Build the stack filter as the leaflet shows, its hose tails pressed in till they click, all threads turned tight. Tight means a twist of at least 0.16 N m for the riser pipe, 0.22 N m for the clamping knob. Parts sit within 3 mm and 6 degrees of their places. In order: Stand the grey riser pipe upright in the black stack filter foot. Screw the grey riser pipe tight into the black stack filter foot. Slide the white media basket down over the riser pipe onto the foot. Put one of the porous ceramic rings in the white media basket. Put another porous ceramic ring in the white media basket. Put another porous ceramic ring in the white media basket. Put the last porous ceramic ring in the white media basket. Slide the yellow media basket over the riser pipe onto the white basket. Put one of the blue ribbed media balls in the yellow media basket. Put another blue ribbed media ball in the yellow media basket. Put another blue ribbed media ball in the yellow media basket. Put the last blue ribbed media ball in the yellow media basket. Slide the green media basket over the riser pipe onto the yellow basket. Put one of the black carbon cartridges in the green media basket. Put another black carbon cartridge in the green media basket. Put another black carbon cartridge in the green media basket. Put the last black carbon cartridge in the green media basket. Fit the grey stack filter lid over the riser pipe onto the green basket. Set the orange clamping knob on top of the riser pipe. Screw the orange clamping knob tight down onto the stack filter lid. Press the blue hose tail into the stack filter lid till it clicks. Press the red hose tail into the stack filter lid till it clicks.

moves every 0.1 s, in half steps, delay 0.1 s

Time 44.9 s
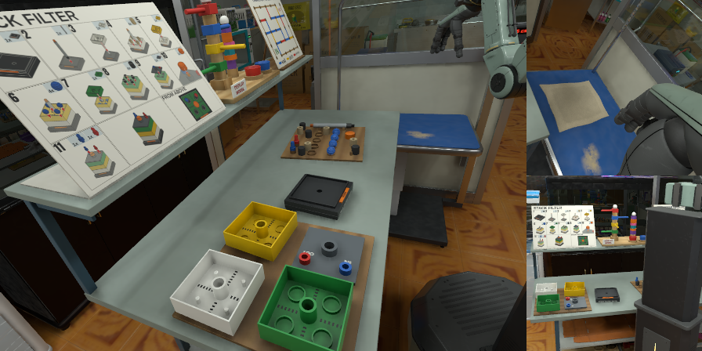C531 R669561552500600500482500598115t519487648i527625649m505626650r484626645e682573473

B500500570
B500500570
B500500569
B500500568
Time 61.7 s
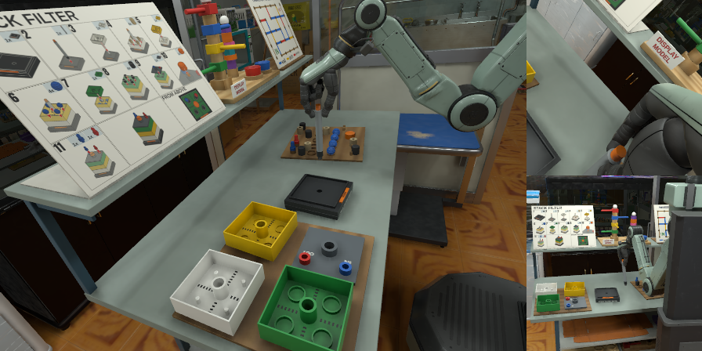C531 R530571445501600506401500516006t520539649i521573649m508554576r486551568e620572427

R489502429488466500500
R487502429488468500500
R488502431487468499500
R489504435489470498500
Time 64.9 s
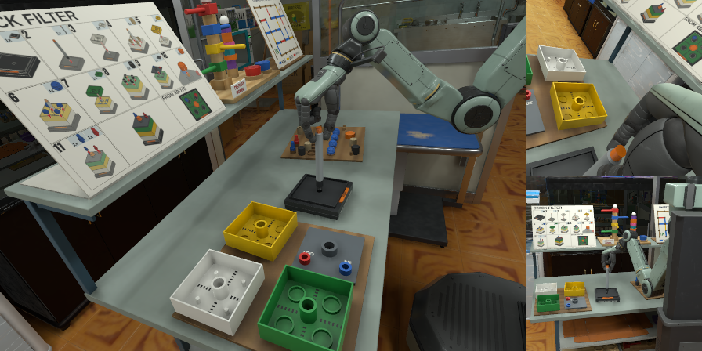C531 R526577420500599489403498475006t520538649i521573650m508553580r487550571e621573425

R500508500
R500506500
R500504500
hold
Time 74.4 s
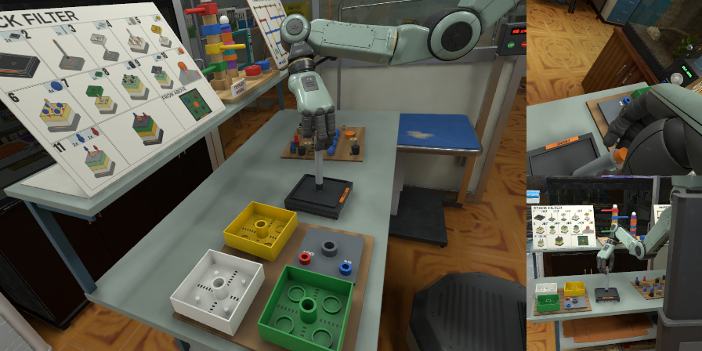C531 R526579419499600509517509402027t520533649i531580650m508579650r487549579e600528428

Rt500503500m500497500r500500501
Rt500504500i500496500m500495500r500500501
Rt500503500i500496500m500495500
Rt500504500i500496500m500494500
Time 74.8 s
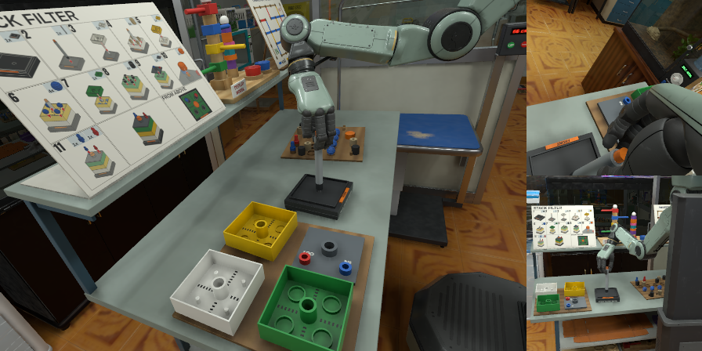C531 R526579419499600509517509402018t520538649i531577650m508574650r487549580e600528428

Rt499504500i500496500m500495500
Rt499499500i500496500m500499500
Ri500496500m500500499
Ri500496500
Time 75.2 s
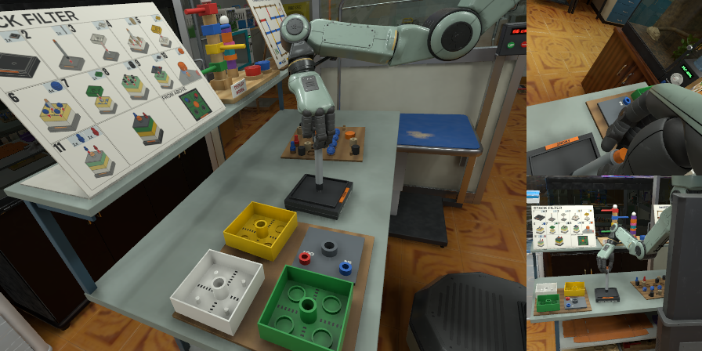C531 R526579419499600509517509402015t520538649i531572650m508572651r487549580e600528428

Ri500496500
Ri500498500
Rt501505499m500498499r500500499
Rt501508498i499498499m500496499r500500496
Rm500497499
R500500500500504500500i499497499m500496499r500500496
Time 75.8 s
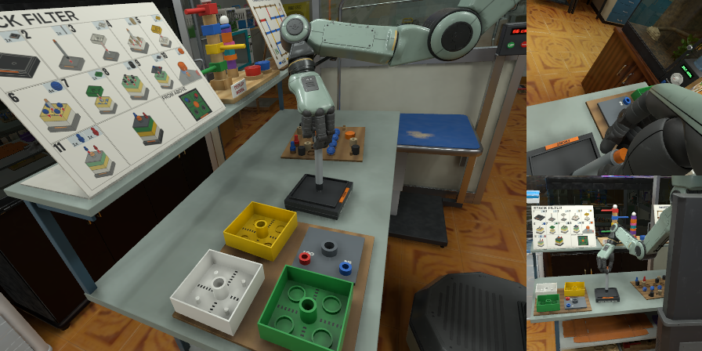C531 R526579419499600509517509402013t520539648i531570650m508572650r487549579e600528428

R500500500500524500500t500508498m500496498r500500497
R500500500500548502500r500500497
R498500500500568502500t501509498i499496498m500495498r500500497
R498500500500580500500t501510497i499495498r500501497
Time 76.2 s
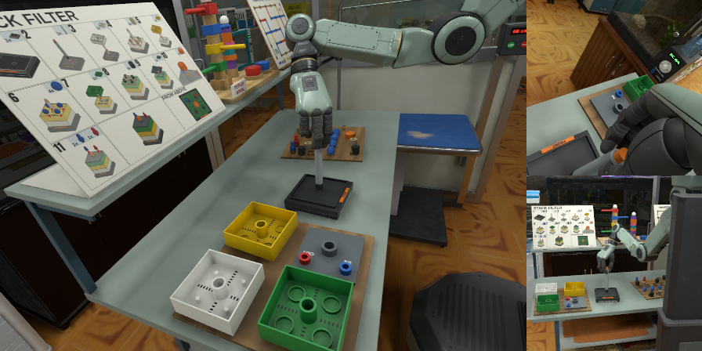C531 R526579419500600509498509400012t519540648i530570650m508572650r487549574e604532428

R498500502500584500500t501511497m499494498r500501497
R498500502500584500500t501511497i499494498m499493497r500501497
R500500502500582502500r500501497
R500500502500580502500
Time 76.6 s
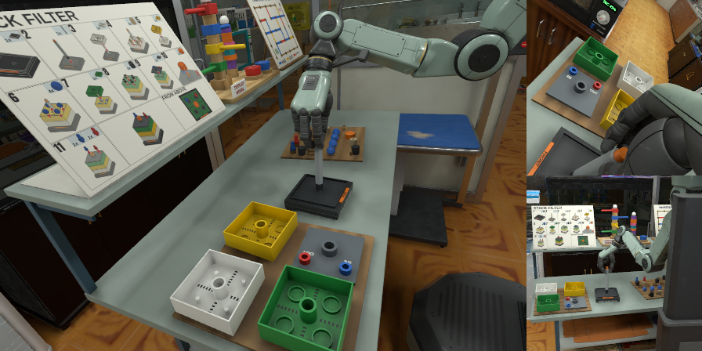C531 R526579419506600507441509420011t519541648i530570650m508572650r487550570e618541425

R500500502500576500500r499501498
R500500502500574500500
R500500502500574500500
R500500502500574500500
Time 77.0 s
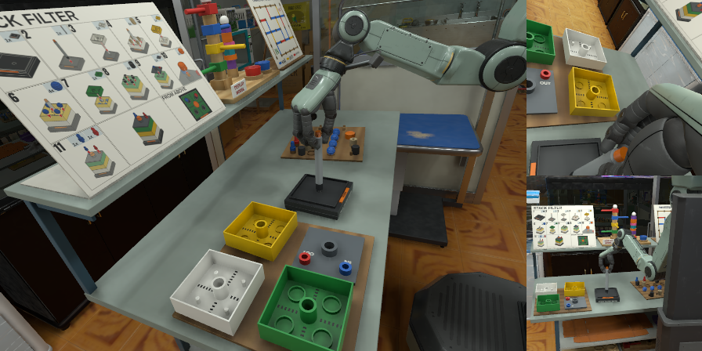C531 R526579419508600502404509474011t520541648i531570650m508571649r486551567e630548419

R500500502500572500500
R500500502500570500500
R501500504500570500500
R501500504502572500500
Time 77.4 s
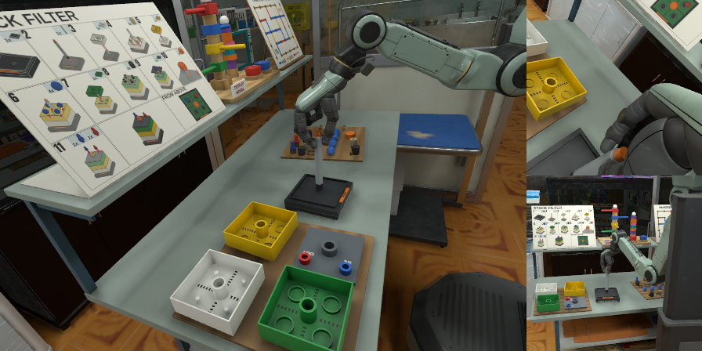C531 R525579419508600498403509521011t520541648i531570650m508571649r486551567e632549416

R500500502502574500500
R502500502500576500500
R503500504500576500500
R501500504500578498500
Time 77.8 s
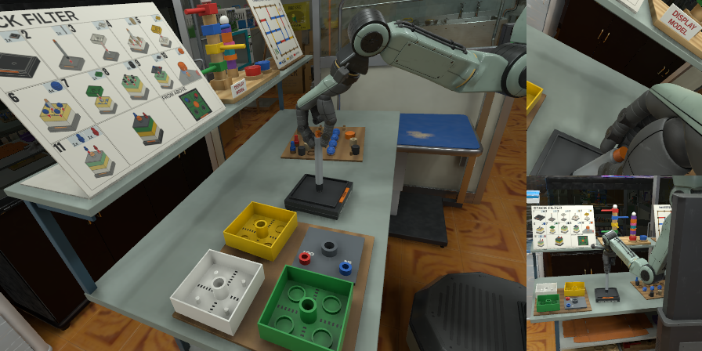C531 R525579419505600494429508570011t520540648i531570650m508571649r486551567e629547411

R503500504500580498500
R502500502500578498500
R502500502500570498500t499511496m500495498r500501500
R502500502500552498500t499507498i499497499m500497499
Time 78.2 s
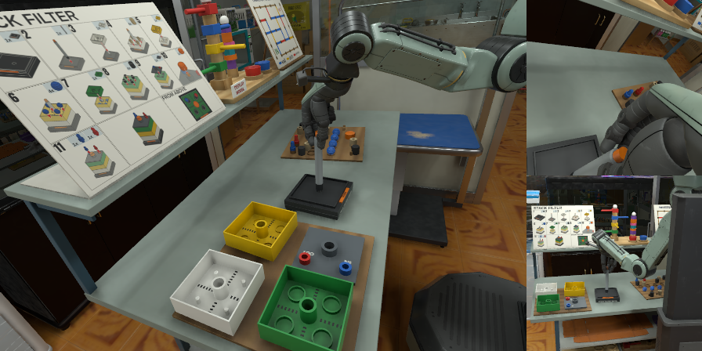C531 R525579419501600491480509598011t520540648i531570650m508571649r486551567e618542407

Rt500501500i500499500m500499500r500499500
R502500502500494500500t501500500i500501500m500501500r500499500
R502500500500466500500t501500500i500501500
R502500500500442500500t500500499i500502500m500501500
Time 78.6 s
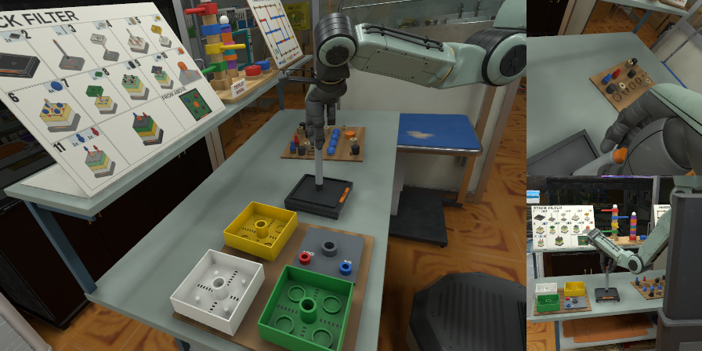C531 R525579419500600492501508600013t520538649i531570650m508571649r486551567e613539406

R500500500500426500500t499499500m500502500
R500500500500420500500t499496500i500504500m500505500
R500500498500418500500t499494500i500508500m500507500r500499505
R500498498498420502500t499495500i500508500r501497507
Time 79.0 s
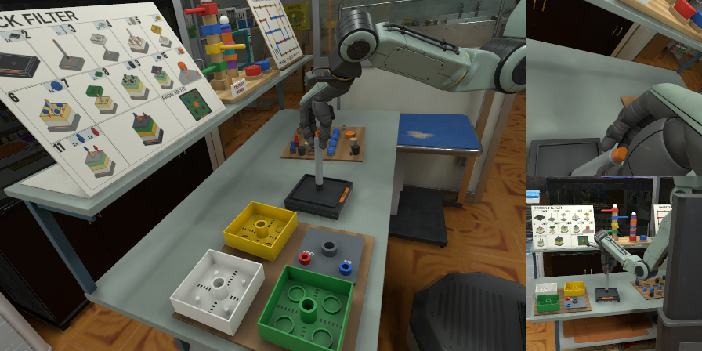C531 R526580419505600493453509588017t520537648i531573650m508573649r486551567e623545409

R500498498498420502500t500498500i500504500r501498509
R498498498500422502500r500499507
R498498498500426502500i500499500r500500505
R500498498498426502500
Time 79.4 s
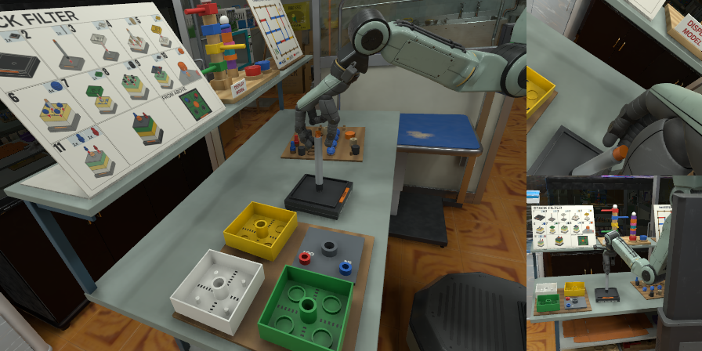C531 R526580419509600497412509547028t520533648i531580650m508579649r487548577e631548413

R500500500498426502500
R498498502498428502500r500500501
R498496500498428500500
R500498498498426500500
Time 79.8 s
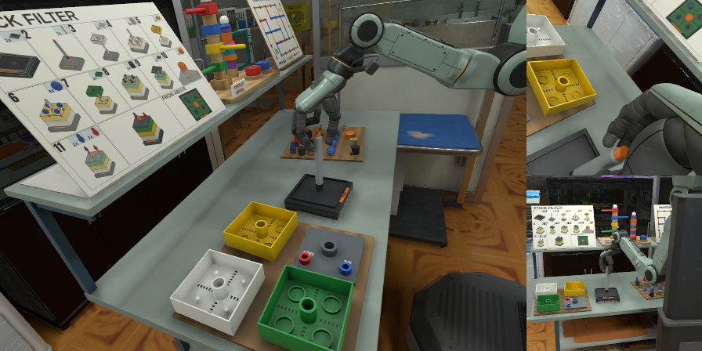C531 R526580419509600502401509487027t520533648i531579650m508579649r487548579e630548419

R500498500500424502500
R500500500500422500500
R500498500498420500500
R500498500498420500500
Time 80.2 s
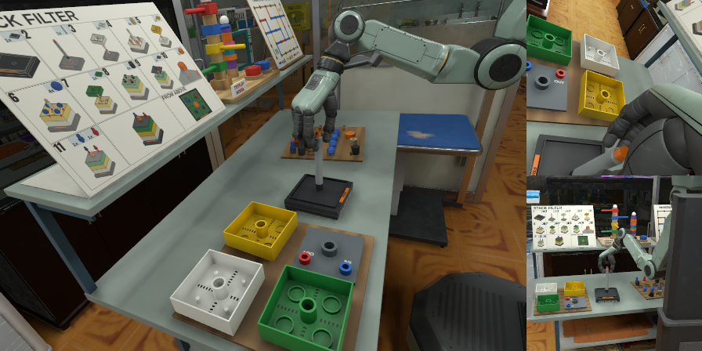C531 R526580419507600506420509441027t520533648i531579650m508579649r487548580e624545423

R500500500500418500500
R500500498500418498500t500501500i500499500m500499500
R500498500500426498500i499500500m500501500
R500498500500440500500t500504500i500498500m500499500r500500499
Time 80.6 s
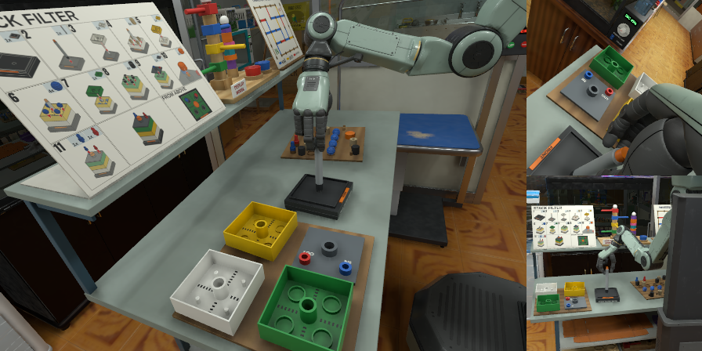C531 R526580419502600509470509405027t520533648i531579650m508579649r487548580e611537427

R500498500500464500500t500501500i500499500r500501500
Rt500503500i500496500m500496500r500500501
Rt499504500i500496500m500496500r500500501
Ri500495500m500496500
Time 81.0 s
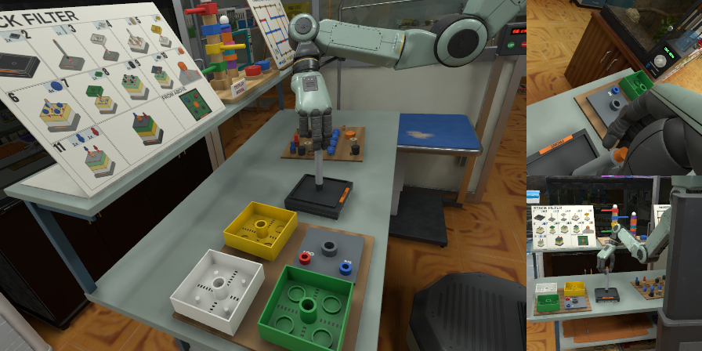C531 R526579419500600509498509400023t520535648i531577650m508577649r487549580e605532428

Rt500504500i500495500m500496500
Rt500504500i500495500m500496500
Rt500499500i500495500m500501500
Rt500501500i500499500m500499500
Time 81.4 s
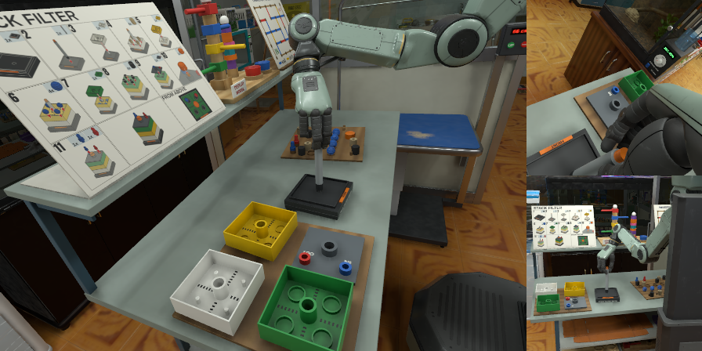C531 R526579419500600509498509400014t519539649i531571650m508573650r487548580e605532428

Rt501506498i499498499m500497499r500500498
Rt501510497i499497498m500495498r500500496
hold
R500500500500504500500i499496499r500500496
R500500500500524500500r500500497
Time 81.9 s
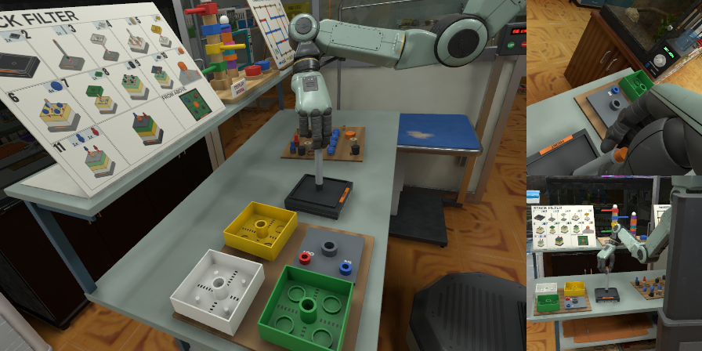C531 R526579419500600509498509400012t520541648i531570650m508573649r487548577e605532428

R500500500500548500500t501509498r500500497
R500500500500568500500r500500497
R498500500500580500500t501511497i499495498m500495498r500501497
R498500500498582502500t501512497i499494498m500494498r500501497
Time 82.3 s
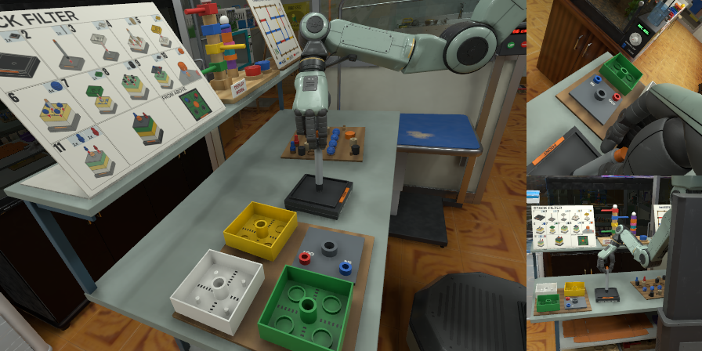C531 R526580419503600509466509406012t520541648i530570650m508573649r487548573e612537427

R500500500500580502500r500501497
R500500500500578500500r500501497
R498500500500576500500
R498500502500574500500
